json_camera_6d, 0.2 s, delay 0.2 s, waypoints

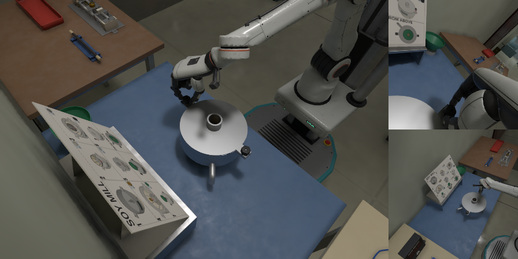R -29 -118 958, -4 56 83, -93 -33 18, 11, tips 22 44 176, 22 89 178, 9 62 92, -14 58 82, -31 58 74. Base. Camera 888, 4 -56 -83
{"arm": {"position": [-0.029, -0.118, 0.958], "rotation": [-0.374, 0.757, -0.536, -0.927, -0.332, 0.177], "gripper": 0.011, "thumb": [0.022, 0.044, 0.176], "index": [0.022, 0.089, 0.178], "middle": [0.009, 0.062, 0.092], "ring": [-0.014, 0.058, 0.082], "little": [-0.031, 0.058, 0.074]}, "base": [0.000, 0.000, 0.000]}

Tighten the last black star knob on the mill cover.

{"arm": {"position": [-0.028, -0.118, 0.957], "rotation": [-0.373, 0.757, -0.536, -0.927, -0.332, 0.177], "gripper": 0.010, "thumb": [0.022, 0.040, 0.176], "index": [0.022, 0.093, 0.178], "middle": [0.009, 0.064, 0.092], "ring": [-0.015, 0.058, 0.082], "little": [-0.031, 0.058, 0.074]}, "base": [0.000, 0.000, 0.000]}
